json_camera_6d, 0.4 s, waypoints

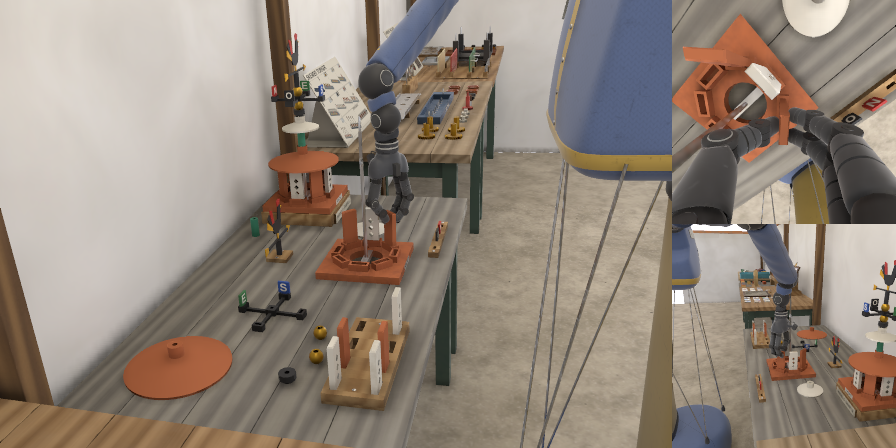R 144 -25 1787, 7 92 38, 87 -24 43, 6, tips 0 -15 176, 15 13 178, -15 14 178. Base. Camera 784, -6 -92 -38
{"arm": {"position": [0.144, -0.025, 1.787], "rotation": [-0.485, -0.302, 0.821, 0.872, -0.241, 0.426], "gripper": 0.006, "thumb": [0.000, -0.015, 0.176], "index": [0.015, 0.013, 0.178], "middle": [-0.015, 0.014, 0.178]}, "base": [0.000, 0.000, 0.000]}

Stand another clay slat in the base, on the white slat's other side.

{"arm": {"position": [0.144, -0.026, 1.787], "rotation": [-0.485, -0.302, 0.821, 0.872, -0.240, 0.426], "gripper": 0.008, "thumb": [0.000, -0.017, 0.176], "index": [0.015, 0.015, 0.178], "middle": [-0.015, 0.015, 0.178]}, "base": [0.000, 0.000, 0.000]}
